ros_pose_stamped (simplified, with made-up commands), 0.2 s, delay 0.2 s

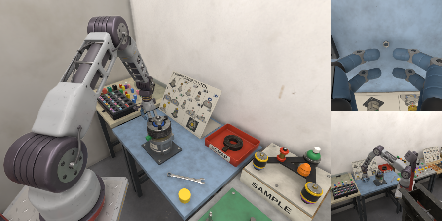R 845 -118 47, 0 1 -100, 76 65 1, 19, tips 18 -17 131, 18 17 131, -18 17 131, -18 -18 131. Base. Camera -16 -313 709, 82 9 -56, 7 -100 -6
pose: {position: {x: 0.8453, y: -0.1179, z: 0.0472}, orientation: {x: -0.416, y: -0.910, z: -0.004, w: 0.000}}
gripper: {position: 0.0186}
thumb: {thumb_x: 0.0184, thumb_y: -0.0173, thumb_z: 0.1309}
index: {index_x: 0.0184, index_y: 0.0173, index_z: 0.1305}
middle: {middle_x: -0.0184, middle_y: 0.0171, middle_z: 0.1305}
ring: {ring_x: -0.0184, ring_y: -0.0175, ring_z: 0.1305}
base: {forward: 0.0000, left: 0.0000, turn_left: 0.000}

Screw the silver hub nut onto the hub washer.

pose: {position: {x: 0.8466, y: -0.1191, z: 0.0272}, orientation: {x: -0.416, y: -0.910, z: -0.004, w: 0.000}}
gripper: {position: 0.0185}
thumb: {thumb_x: 0.0184, thumb_y: -0.0173, thumb_z: 0.1310}
index: {index_x: 0.0184, index_y: 0.0170, index_z: 0.1309}
middle: {middle_x: -0.0184, middle_y: 0.0173, middle_z: 0.1303}
ring: {ring_x: -0.0184, ring_y: -0.0177, ring_z: 0.1302}
